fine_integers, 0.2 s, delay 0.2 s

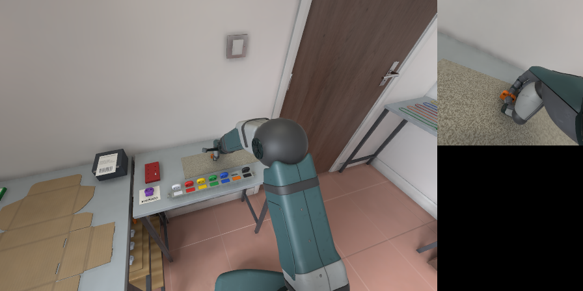R 632 281 9, -2 21 -98, 99 14 1, 0, tips 18 36 106, 19 53 108, 7 43 68. Base. Head 7 44. Camera 22 183 683, 71 9 -69, 12 -99 0
63162,28138,918,-19502,-22434,-2194,0,1813,3559,10579,1913,5286,10756,655,4324,6773,0,0,0,1244,7669

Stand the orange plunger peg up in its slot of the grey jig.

63331,27771,927,-14898,-29103,981,0,1847,3781,10495,1930,5146,10662,653,4317,6750,0,1,0,1250,7670
